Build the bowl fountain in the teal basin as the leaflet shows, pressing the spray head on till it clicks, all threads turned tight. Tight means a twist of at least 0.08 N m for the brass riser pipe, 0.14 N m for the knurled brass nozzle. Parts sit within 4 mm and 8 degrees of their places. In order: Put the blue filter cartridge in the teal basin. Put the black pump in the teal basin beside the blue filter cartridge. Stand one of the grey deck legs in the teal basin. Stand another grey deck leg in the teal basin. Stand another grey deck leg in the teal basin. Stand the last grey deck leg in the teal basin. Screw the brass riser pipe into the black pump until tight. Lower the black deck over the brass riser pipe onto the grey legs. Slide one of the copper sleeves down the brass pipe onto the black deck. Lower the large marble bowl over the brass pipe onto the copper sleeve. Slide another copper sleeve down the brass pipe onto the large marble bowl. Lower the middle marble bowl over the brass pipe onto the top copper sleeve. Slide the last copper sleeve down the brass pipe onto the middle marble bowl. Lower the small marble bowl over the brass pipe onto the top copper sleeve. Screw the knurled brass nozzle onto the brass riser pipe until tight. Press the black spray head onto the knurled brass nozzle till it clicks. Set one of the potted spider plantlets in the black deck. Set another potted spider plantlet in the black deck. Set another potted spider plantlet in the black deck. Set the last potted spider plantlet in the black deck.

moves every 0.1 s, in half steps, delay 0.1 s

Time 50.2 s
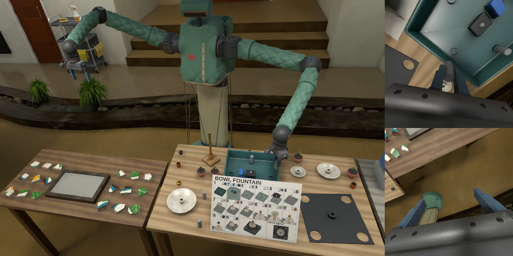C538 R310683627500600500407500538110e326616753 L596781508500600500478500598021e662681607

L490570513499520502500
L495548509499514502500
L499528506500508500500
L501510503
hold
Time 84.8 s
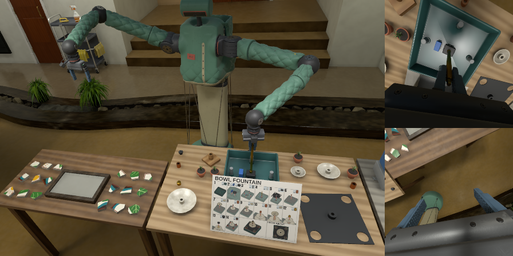C538 R310683627500600500407500538110e326615753 L564757517500600501599500487014e656675601

hold
L501496503500496500500
L501496503500462500500
L502496501498420499500
L502496501498394499500e490500489
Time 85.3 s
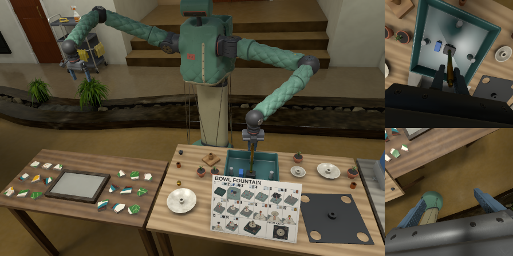C538 R310683627500600500407500538110e326615754 L563757517500600500600500498020e656675601

L501496503499390502500
L499496502499390502500
L501498503500388500500e489502487
L502498501500388500500
L502496501500390500500
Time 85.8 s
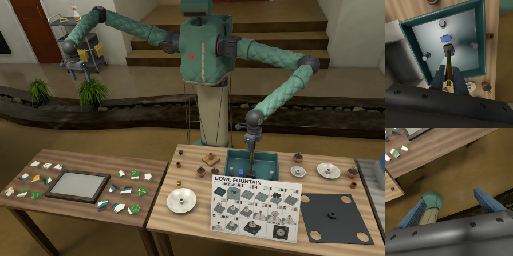C538 R310684627500600500407500538110e326615754 L563757517500600500555500583020e656676601

L501496503500390500500e489500487
L501498503500390500500
L501498503499388502500
L501498503499390502500e491500488
L501498503500390500500
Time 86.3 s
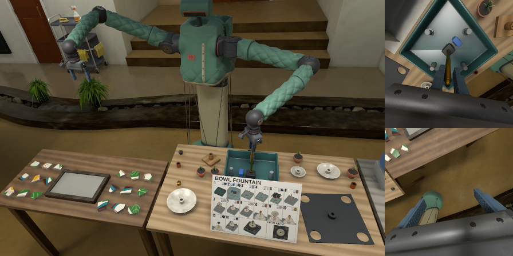C538 R310683627500600500407500538110e326616754 L563757517500600500459500591020e656676601

L500496500500388500500
L501498503500388500500
L501496503500388500500e491498488
L501498503500390500500
L502496501500390500500
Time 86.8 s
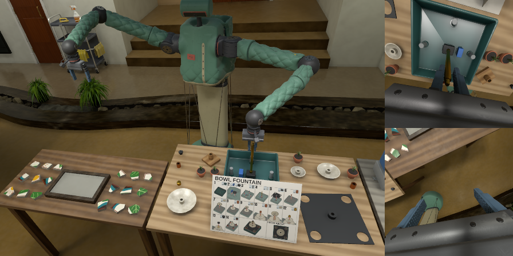C538 R310683627500600500407500538110e326616754 L563757517500600500401500513020e656676601

L501498503500388500500
L501496503500388500500e489498487
L501498503500388500500
L502496501500390500500
L501498503500388500500
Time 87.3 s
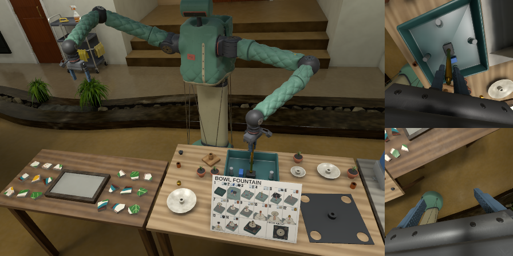C538 R310683627500600500407500538110e326616754 L563757517500600500436500423020e656676601

L501498503500386500486e489498487
L501498503500418500500
L502496501500460500500
hold
hold
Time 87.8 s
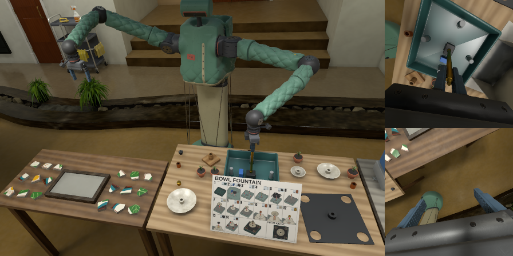C538 R310683627500600500407500538110e326616754 L564757517500600500500500400013e656676601

hold
L499496502500546500500
L499496502500590500500
L501496503498612499500
L501496503499610502500e492498490
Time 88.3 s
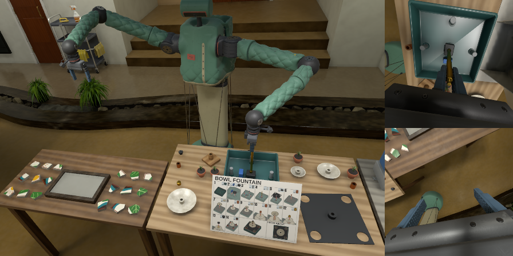C538 R310683627500600500407500538110e326616754 L563757517500600501460501408013e656676600

L501496503499614502500
L499496502499614502500
L499496502499612502500e492502490
L500496500499612502500
L499498502499612502500
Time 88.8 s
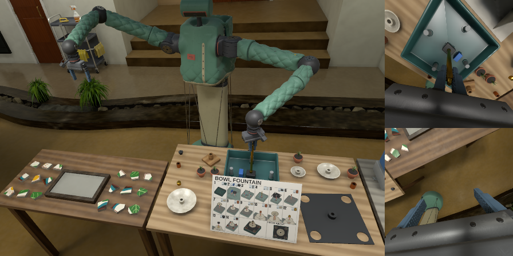C538 R310683627500600500407500538110e326616754 L564757517500600501401501486013e656676601

L499498502499612502500e493498491
L501498503498610503500
L499498502498610503500
L499498502499612502500e492502490
L499498502499614502500
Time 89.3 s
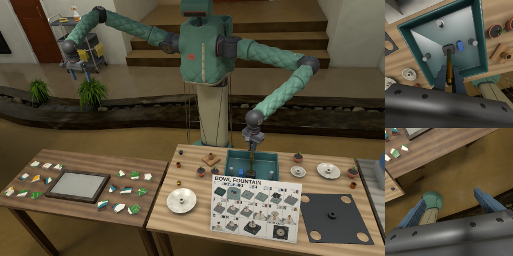C538 R310683627500600500407500538110e326616753 L563757517501600500436500577013e656676601

L499498502501610503500
L501498503501612503500e492500490
L501498503499612502500
L501498503499612502500
L499498502500614500500e489502487
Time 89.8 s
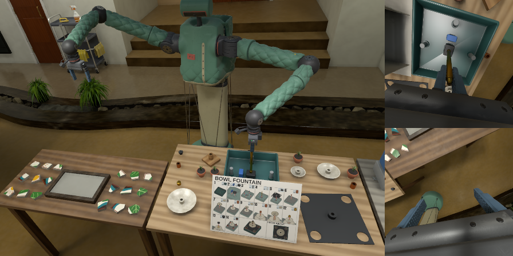C538 R310683627500600500407500538110e326615753 L564757517500600500532500595013e656675601

L500498500500610500500
L500498500499610502500
L501498503499612502500e492500490
L501498503499610502500
L499498502499610502510
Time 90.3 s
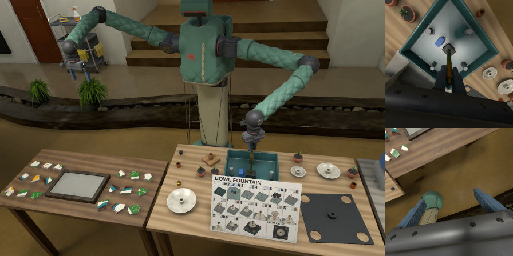C538 R310683627500600500407500538110e326616754 L564757517500600500597499524013e656676601

L499498502499576502507
hold
L499496502499506502500
L501496503499498502500
L501496503499464502500e490496489
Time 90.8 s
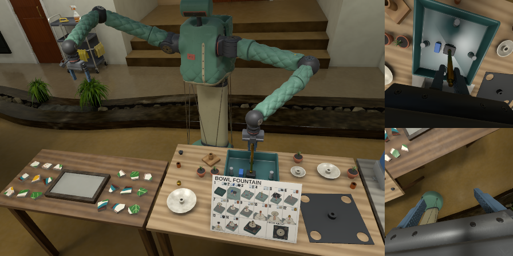C538 R310683627500600500407500538110e326616754 L563757517500600500598500480020e656676601

L502498501500420500500
L502496501500394500500
L501498503500386500500e491502488
L501498503500388500500
L501496503500388500500
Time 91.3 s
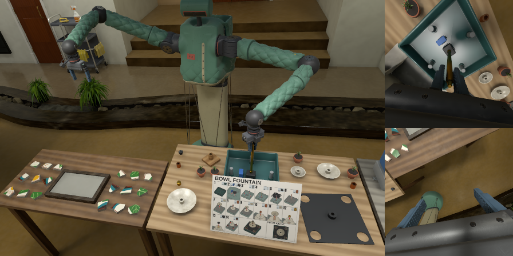C538 R310684627500600500407500538110e326615754 L563758517500600500584500554020e656675601

L501496503500388500500e491500488
L501498503500388500500
L501498503499388502500
L501498503500388500500e491500488
L502496501500388500500
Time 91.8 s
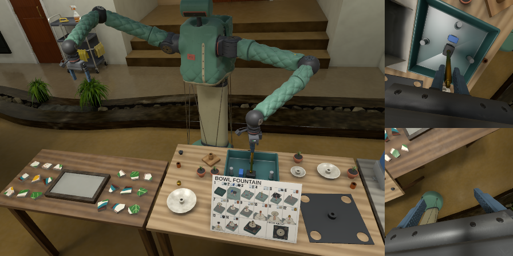C538 R310683627500600500407500538110e326616754 L563758517499600500498500600020e656676601

L500496500500388500500
L501498503500388500500
L501496503500390500500e491498488
L501496503500388500500
L501496503498390499500
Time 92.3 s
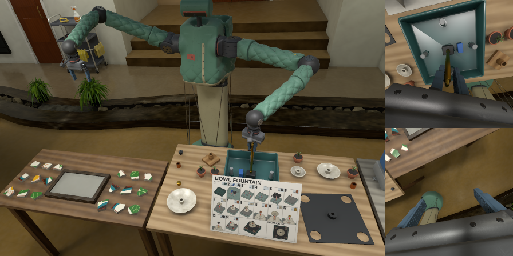C538 R310683627500600500407500538110e326616754 L563757517500600500414499551020e656676601

L501498503500388500500
L502498501500388500500e488500486
L502498501500388500500
L499496502500390500500
L501498503500390500500e492502490
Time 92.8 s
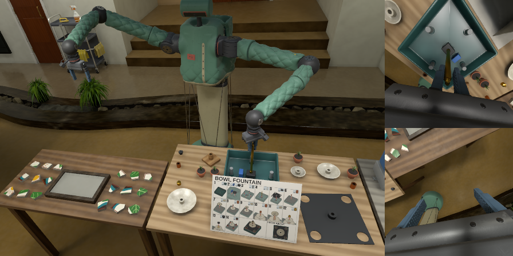C538 R310683627500600500407500538110e326616754 L563757517500600500411500455020e656676601

L501498503500388500500
L501496503500388500500
L501498503500388500486e489498487
L502498501500416500500
L502496501500458500500
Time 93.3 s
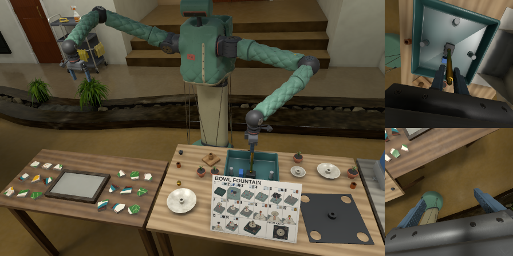C538 R310683627500600500407500538110e326616754 L563758517500600500489500401020e656676601

hold
hold
hold
L501498503500546500500
L501498503500590500500
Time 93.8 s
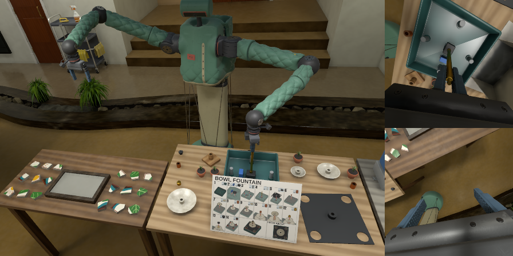C538 R310683627500600500407500538110e326616754 L563757517500600500496500400013e656676601

L501498503500608500500
L501498503500612500500e488498486
L499498502498612499500
L500498500497610501500
L500498500499612502500
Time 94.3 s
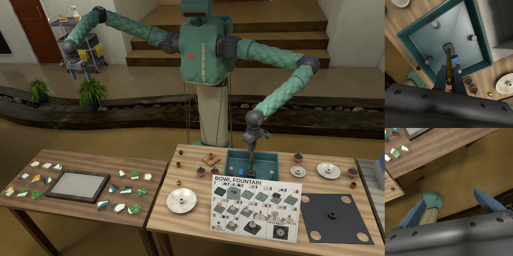C538 R310683627500600500407500538110e326616754 L563757517500600501415501448013e656676600

L502498501499614502500e492500490
L499498502497612501500
L499498502499612502500
L499498502499610502500e493500491
L501498503498612503500
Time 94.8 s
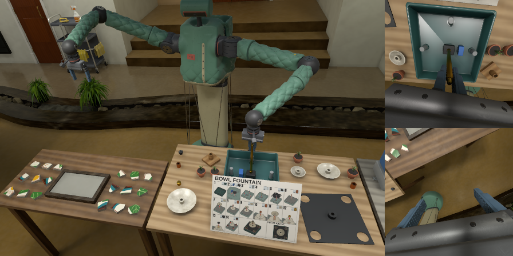C538 R310683627500600500407500538110e326616753 L563757517501600501411501546013e655676600

L501498503498610503500
L499498502499612502500e492502490
L499498502501612503500
L499498502501612503500
L499498502501614503500e492500490
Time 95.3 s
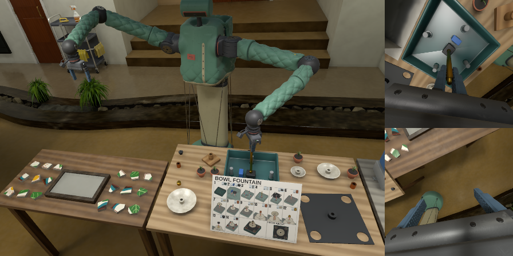C538 R310683627500600500407500538110e326616754 L564757517500600500491500600013e656676600

L499498502500610500500
L499498502500612500500
L501498503499610502500e492500490
L502498501499612502500
L502498501499612502500
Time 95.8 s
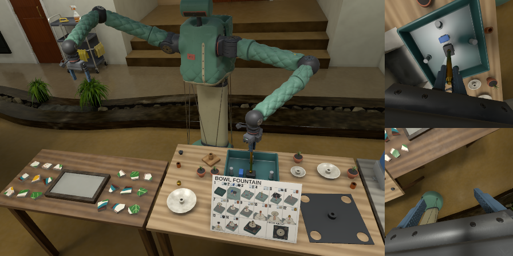C538 R310683627500600500407500538110e326616753 L563757517500600500580499560013e656676600

L499498502499612502500e490502489
L499498502499610502510
L499498502499576502507
L499498502499532502500
hold
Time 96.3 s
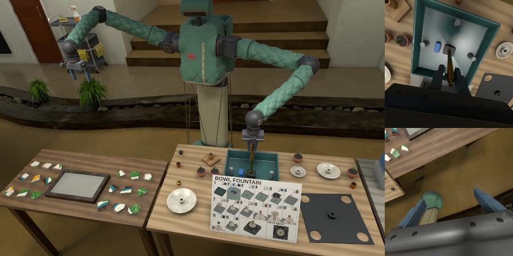C538 R310683627500600500407500538110e326615753 L563758517500600501598500481020e656676600

L501496503499496502500
L502496501499462502500
L502498501500420500500e491498488
L501498503500396500500
L501496503500390500500
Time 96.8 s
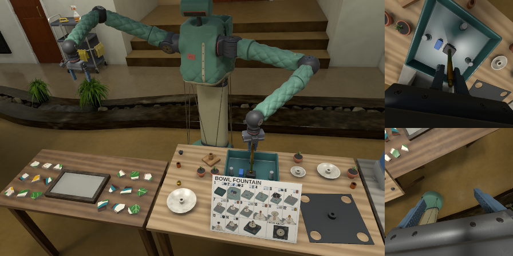C538 R310683627500600500407500538110e326616754 L563758517500600500598500518020e656675601

L501498503500390500500e491500488
L501498503500388500500
L501496503500390500500
L502498504500386500500
L502496501499388502500e490500489
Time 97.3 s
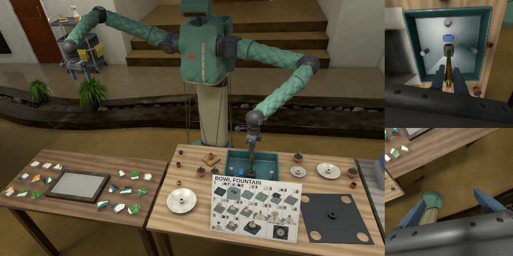C538 R310683627500600500407500538110e326616754 L563758517500600500538500592020e656676601

L502496501499388502500
L501496503500390500500
L501500503500390500500e489502487
L499498502500388500500
L499496502500388500500
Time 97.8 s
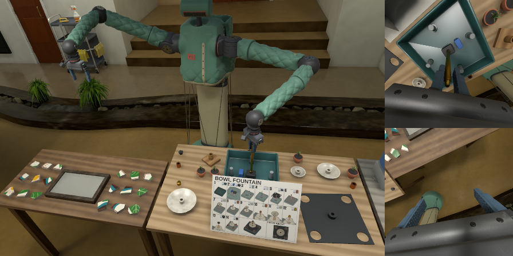C538 R310684627500600500407500538110e326616754 L563758517500600500441500581020e656676601

L501496503500390500500e488500486
L501498503500390500500
L501496503500388500500
L501498503500388500500
L502496501500388500500e488498486
